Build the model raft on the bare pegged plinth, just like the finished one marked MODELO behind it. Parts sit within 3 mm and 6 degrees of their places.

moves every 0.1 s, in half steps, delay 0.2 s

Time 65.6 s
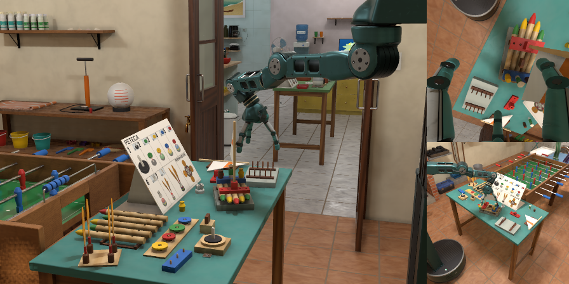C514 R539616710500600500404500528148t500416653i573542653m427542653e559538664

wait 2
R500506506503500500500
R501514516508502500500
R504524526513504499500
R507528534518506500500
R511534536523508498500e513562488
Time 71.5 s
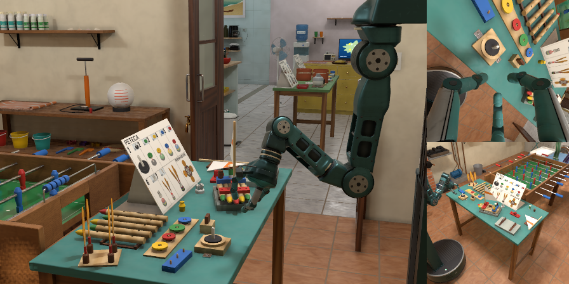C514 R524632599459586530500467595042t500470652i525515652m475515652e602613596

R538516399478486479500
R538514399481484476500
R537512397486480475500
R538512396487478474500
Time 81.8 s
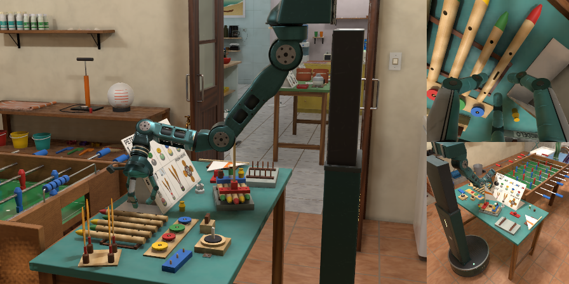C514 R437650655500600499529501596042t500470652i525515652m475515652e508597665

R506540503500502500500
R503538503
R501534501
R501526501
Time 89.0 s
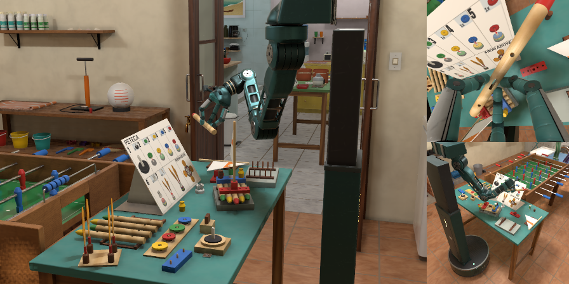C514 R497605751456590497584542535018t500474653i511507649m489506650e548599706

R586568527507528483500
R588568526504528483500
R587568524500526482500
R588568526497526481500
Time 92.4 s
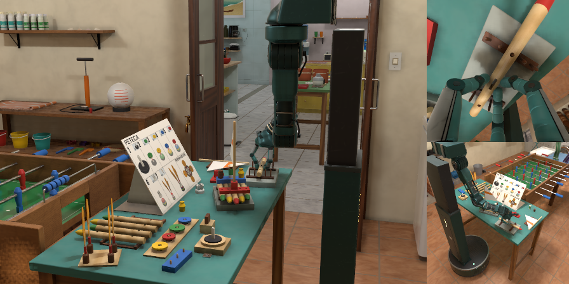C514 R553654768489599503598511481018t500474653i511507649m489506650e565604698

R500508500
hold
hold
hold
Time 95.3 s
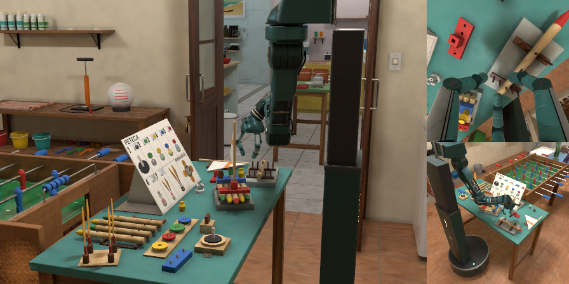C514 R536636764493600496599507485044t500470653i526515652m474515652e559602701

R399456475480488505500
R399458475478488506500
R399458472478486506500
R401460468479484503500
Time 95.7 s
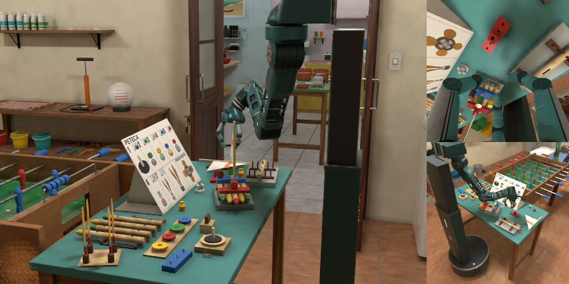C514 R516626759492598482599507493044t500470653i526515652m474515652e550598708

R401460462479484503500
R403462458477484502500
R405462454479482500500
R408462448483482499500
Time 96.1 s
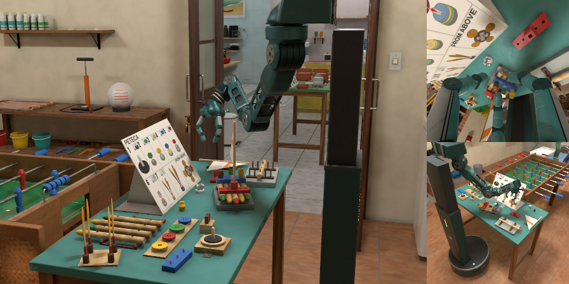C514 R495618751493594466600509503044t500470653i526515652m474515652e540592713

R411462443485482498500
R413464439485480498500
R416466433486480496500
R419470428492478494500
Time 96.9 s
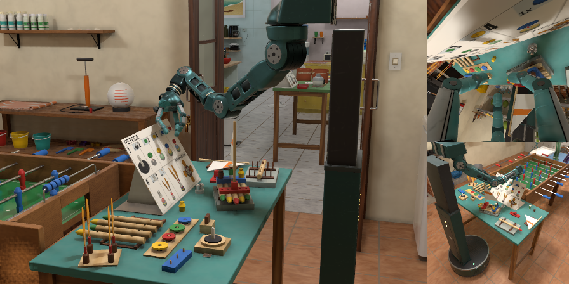C514 R462604725511585449595505529044t500470653i526515652m474515652e513578712

R441494402510472499500
R449502398513472502500
R454510396515472505500
R465518392515470508500
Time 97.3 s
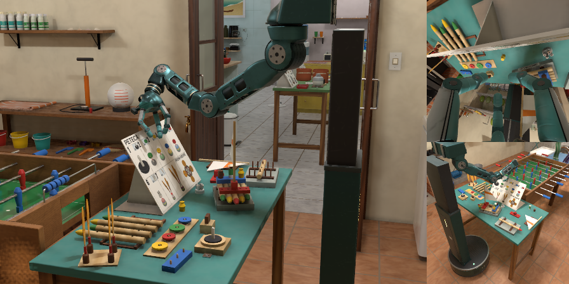C514 R448602703523588458587501550044t500470653i526515652m474515652e501575702

R475524391514470512500
R487532393510470518500
R498540397509472522500
R505550401507472523500
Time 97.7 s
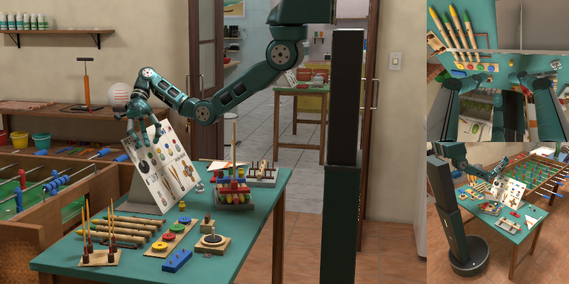C514 R441606681525593473574500567044t500470653i526515652m474515652e496579687

R506560405504472523500
R499570415503472521500
R490582426506474519500
R479592441510474518500
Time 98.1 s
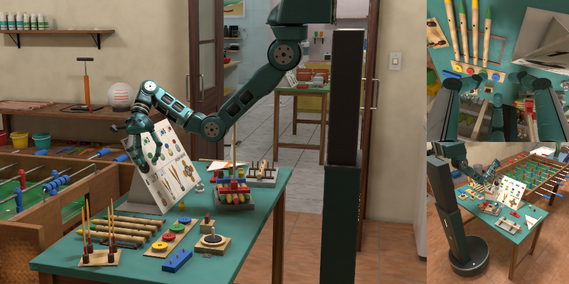C514 R442618660513597481558508581044t500470653i526515652m474515652e501590674

R476596452513474515500
R475594463515476514500
R477586472515480511500
R484566482514484506500
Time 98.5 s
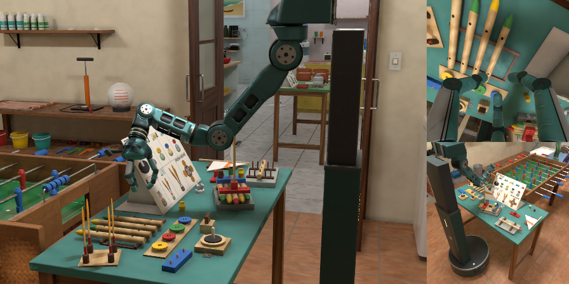C514 R438637649505599491541506591044t500470653i526515652m474515652e506595665

R488546489510488505500
R493524495506494503500
R499508499503498503500
hold
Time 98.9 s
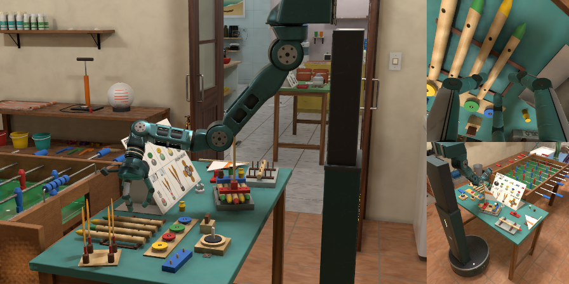C514 R435650645501600500530500595044t500470653i526515652m474515652e505595661

hold
hold
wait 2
R500516503
R500532503499500499500
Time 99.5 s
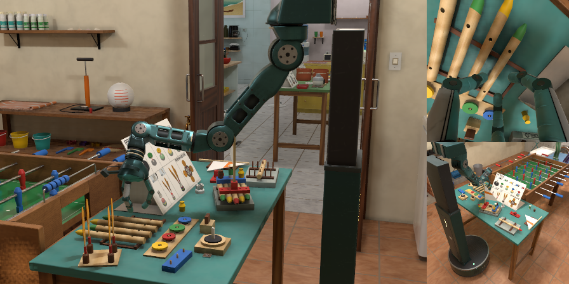C514 R435650645500600501530499595044t500470653i526515652m474515652e506595660

R500540503
R499538501
R500536500
R500528500
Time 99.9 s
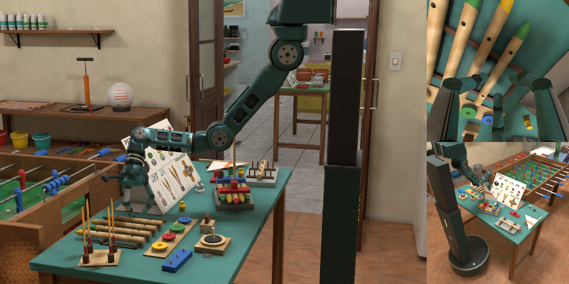C514 R435655645501600500530500595044t500470653i526515652m474515652e505595661

R500514500
R500504500
hold
hold
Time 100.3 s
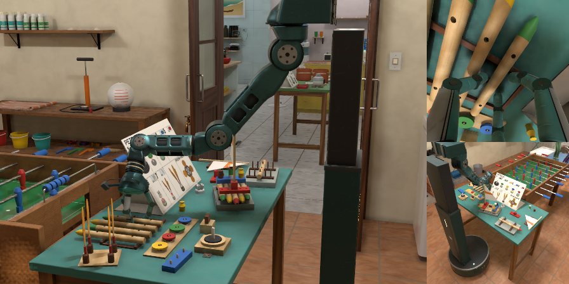C514 R434661645501600500530500595044t500470653i526515652m474515652e505595661

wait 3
Rt500505500i496498500m504498500
hold
Rt500505500i496498500m504498500
Rt500505500i496498500m504498500
Rt500505500i496498500m504498500
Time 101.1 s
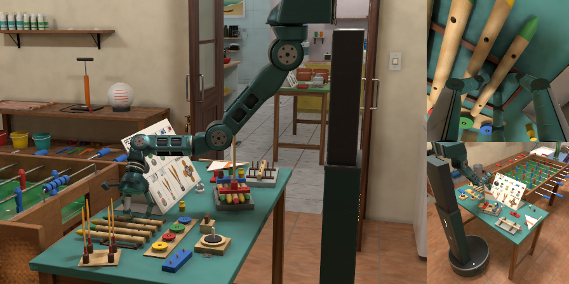C514 R435661645501600500530500595037t500474653i523514652m477513652e505595661

Rt500505500i496498500m504498500
Rt500500499i500500501m505497500
Ri501500500m505497500
Rt500500499m506497499
Rt500505499i496498498m503498498
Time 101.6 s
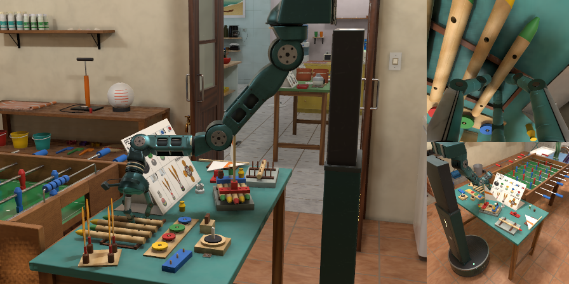C514 R435661645501600500530500595030t500477653i521512653m480512653e505595661

Rt500510497i490494496m507496496
Rt500513495i486492494m511493494
Rt500514494m512493493
Ri491494496m511493494
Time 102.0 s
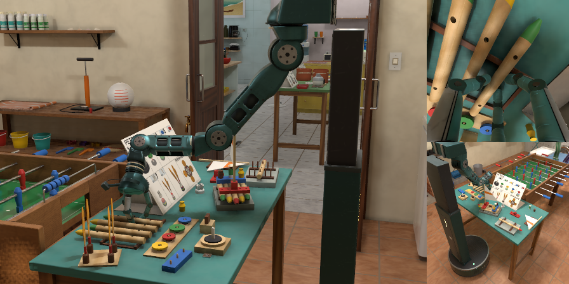C514 R435661645501600500530500595027t500477653i519511652m483510652e505595661

Rt500513495i491495496
hold
hold
R500480500
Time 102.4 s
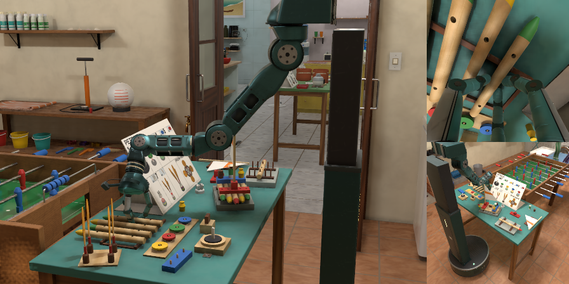C514 R435661645501600500530500595021t500476653i515508650m486508651e505595661

R500460500
R500446500
R501448501t500514494i493495496m507495496
R500466500
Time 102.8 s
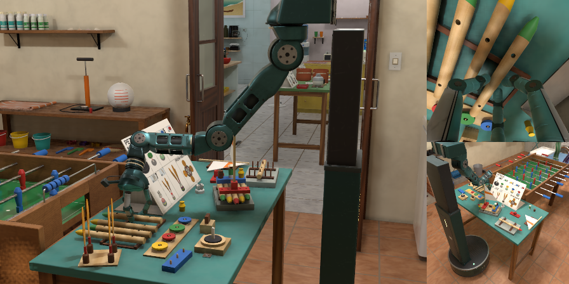C514 R434657645501600500530500595021t500476653i514508650m487508650e505595661

R500486500
R500498500i494495496m507495496
Ri494495496m507495496
R499498501i494494496m507494496
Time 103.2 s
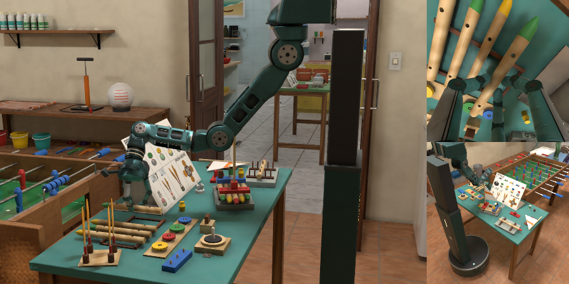C514 R435650645501600500530500595020t500476653i514508650m487508650e505595661

R496482504500500497500i494494496m507494496
R491462508499498493500i494494497m506494497
R482436513499498490500i494494497m506494497
R478418520498498489500t500515494i494494497m506494497
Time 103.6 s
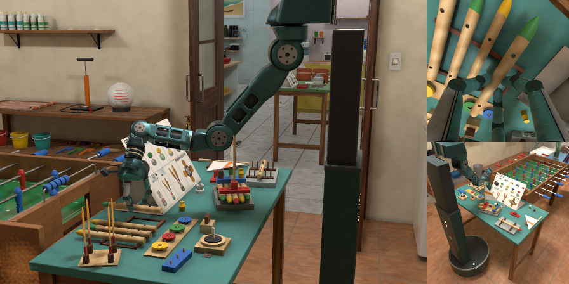C514 R434649646501600500530500595020t500476653i514508650m487508650e504594661

R478402523496498487500i494494496m506494496
R482396527494500487500i494494496m506494496
R483392532491502490500i494493496m506493496
R487394536490506492500i495493496m506493496
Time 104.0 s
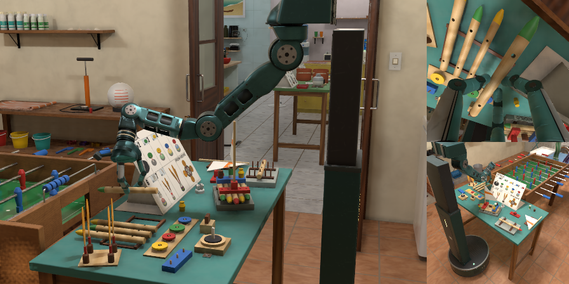C514 R430633649509600499528499596021t500476653i514508650m487508651e495586663

R491396543486508496500i495493496m506493496
R493400549483512502500i495493497m505493497
R497406559478516506500i495493497m505493497
R503410570477518510500i495493497m505493497
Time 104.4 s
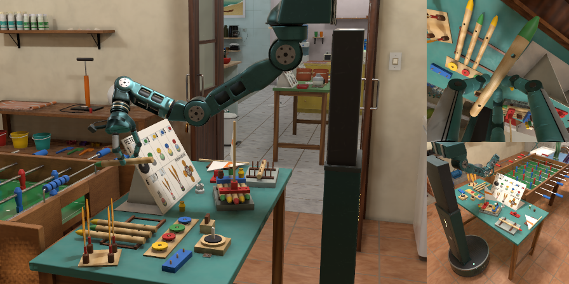C514 R427611656514599491532504595020t500476653i514508650m487508651e487574670

R513420580477522510500i495493496m505493496
R521432586478524512500i495493496m505493496
R529444592481524512500i495493496m505493496
R538454595485526511500i496493497m505493497
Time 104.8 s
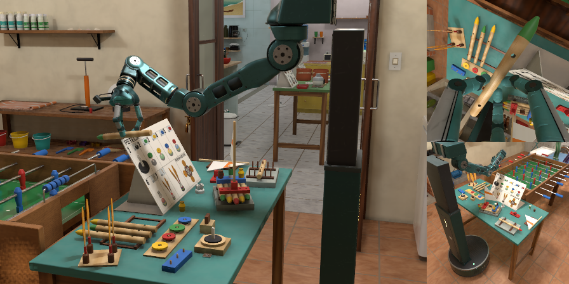C514 R427592670506596474543521588021t500476653i514508650m486508651e487570683

R544466597491526508500i496493497m505493497
R549474596494526505500t500515493i496493497m504493497
R556482595496526504500i496493497m504493497
R560490594497528503500i496493497m504493497
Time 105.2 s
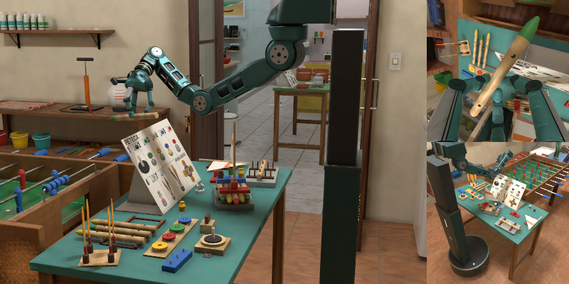C514 R434581690492593463556534575021t500476653i514508650m486508651e495572697

R566500591499530501500i496493497m504493497
R568508587500530500500i496493497m504493497
R572516583503530497500i496493497m504493497
R575522578502530496500i496493497m504493497
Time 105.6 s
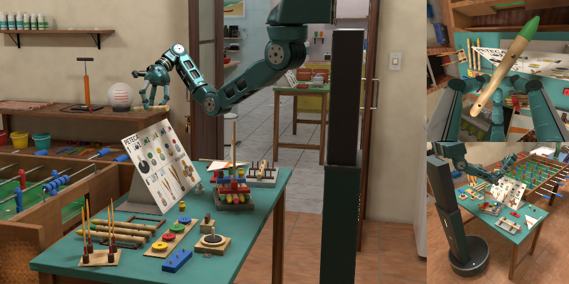C514 R446579710482591464569538561021t500476653i514508650m486508651e506575708

R578530572503532494500i496492497m504493497
R580536568503534494500i497492497m504493497
R582542564503534494500i497492497m504493497
R583546557503534492500i497492497m503492497
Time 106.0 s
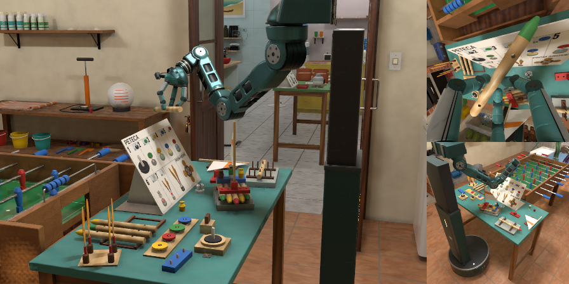C514 R461583727476592469582536545021t500476653i514508650m486508651e518581713

R585550550503532492500i497492497m503492497
R586554544503532492500i497492497m503492497
R586556541503532489500i497492497m503492497
R587556537503530489500i497492497m503492497
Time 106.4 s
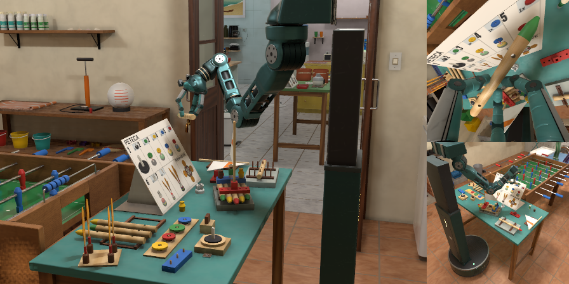C514 R478593740474594477592531524021t500476653i514508650m486508651e531589713

R589558533503528489500i497492497m503492497
R589558530505528490500i497492497m503492497
R589558527505526490500i497492497m503492497
R591558526503522489500i497492497m503492497
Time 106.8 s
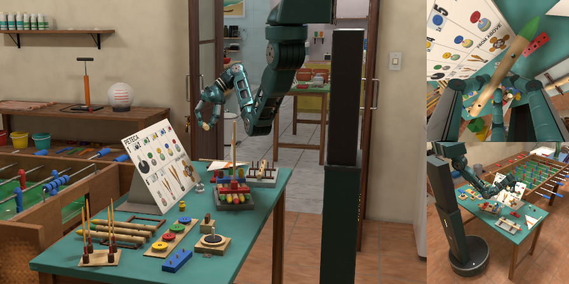C514 R496605748476596485597524503021t500476653i514508650m486508651e543596709

R591558523503518489500t500516493i497492497m503492497
R591558523505516490500i497492497m503492497
R592556522505514490500i498492497m503492497
R595556522505512490500i498492497m503493497
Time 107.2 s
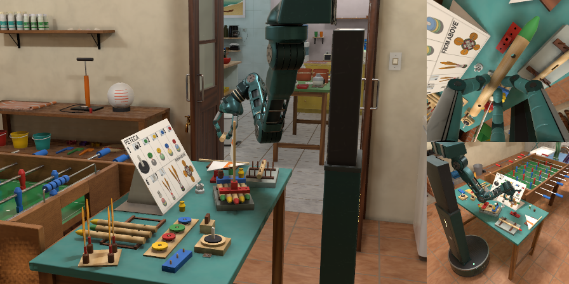C514 R513616754480598491598519489021t500476653i514508650m486508651e552601703

R594556520503508492500i498492498m502493498
R594554520505506493500i498492498m502493498
R594554520506502495500i498492498m503493498
R592556519507500496500i497491497m503492497
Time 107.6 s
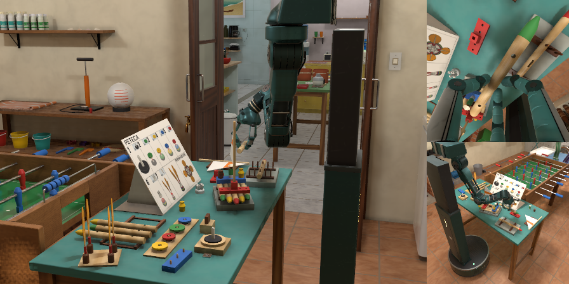C514 R535629760486599496597513480021t500476653i514508650m486508651e559603699

R587552516506498497500i497492497m503492497
R578544515507496499500i497492497m503492497
R560534513i497492497m503493498
R542524508504498499500i498492497m502493498
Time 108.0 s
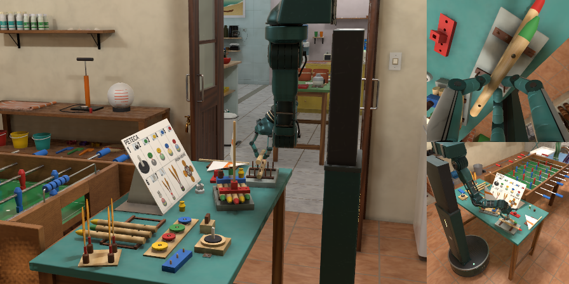C514 R554641764488599500597512480021t500476653i514508650m486508651e566604698

R522512504i498492497m503493498
Ri498492497m503492497
Ri498492498m503492498
Ri498492498m503492498
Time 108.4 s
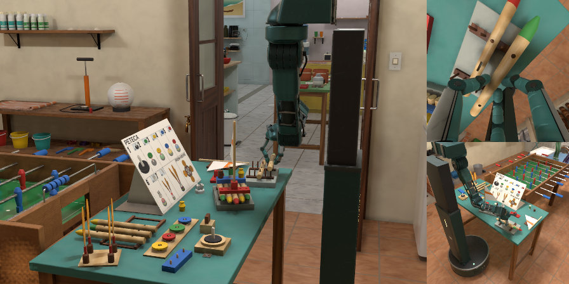C514 R564646766488599503598512482021t500476653i514508650m486508651e570603699

Ri498492498m503492498
Ri497492498m503492497
Ri497492498m503492497
Ri498492497m503492497
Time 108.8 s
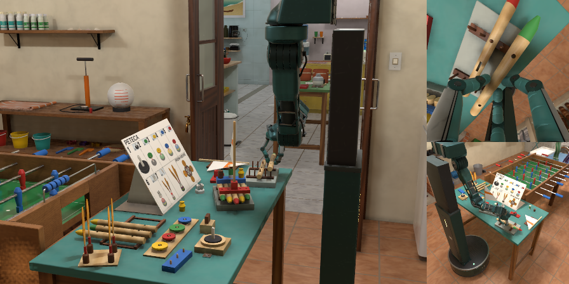C514 R564646766488599503598512482021t500476653i514508650m486508651e570603699

Ri498492497m502492497
Ri498492497m502492497
Ri498492497m503492497
Ri498492498m503492498
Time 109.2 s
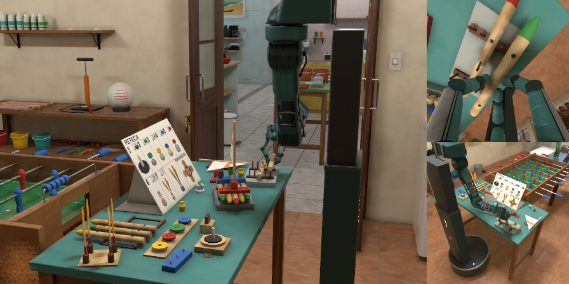C514 R564646766488599503598512482021t500476653i514508650m486508651e570603699

Ri498492498m503492498
R500502500i498492498m503492498
R500506500497500497500i498492497m503492497
R499508499496500496500i498492497m503492497
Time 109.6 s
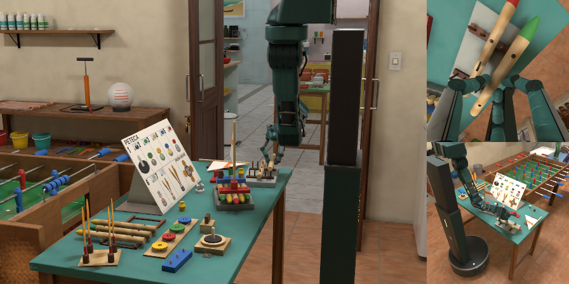C514 R564646766488599503598512482021t500476653i514508650m486508651e570603699

R499510499i498492498m503492497
R500512500i498492498m503492497
R500512500i498492498m503492497
R500510500i498492497m502492497
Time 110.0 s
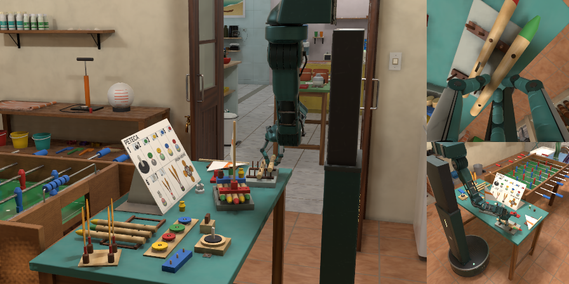C514 R564648766490600501598510482021t500476653i514508650m486508651e569602700

R500510500i498492497m502492497
R500512500i498492497m502492497
R500512500i498492498m503492498
R500510500i498492498m503492498
